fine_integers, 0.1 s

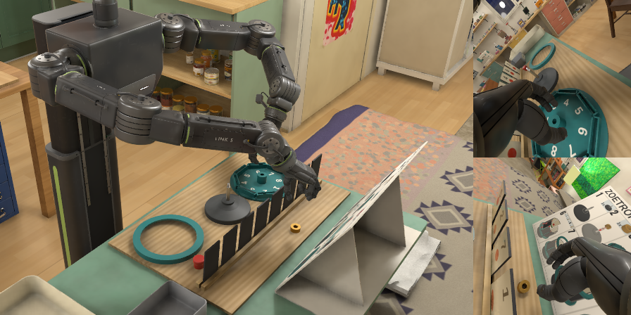R 653 49 118, 0 0 -100, 70 71 0, 35, tips 13 16 105, 20 63 105, 5 63 105, -8 34 56, -18 33 50. L 440 189 81, 0 0 -100, -5 100 0, 35, tips 13 -15 104, 20 -63 105, 5 -63 105, -8 -34 56, -18 -33 50. Base. Camera 1185 -995 943, -48 70 -53, 81 59 4
65345,4871,11796,-11968,-29037,24,3492,1286,1567,10451,1960,6317,10538,536,6321,10511,-819,3373,5589,-1753,3280,4976,44007,18926,8143,734,-31373,20,3513,1251,-1520,10439,2005,-6295,10532,537,-6290,10503,-839,-3373,5595,-1821,-3297,4979,0,0,0

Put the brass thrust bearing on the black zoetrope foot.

65451,4858,5470,-11835,-29078,44,3488,1282,1639,10405,2008,6311,10548,533,6280,10509,-874,3379,5581,-1805,3284,5048,46766,17406,8044,867,-31387,19,3523,1264,-1544,10475,1992,-6323,10518,535,-6305,10493,-827,-3382,5552,-1764,-3269,4973,3,4,1
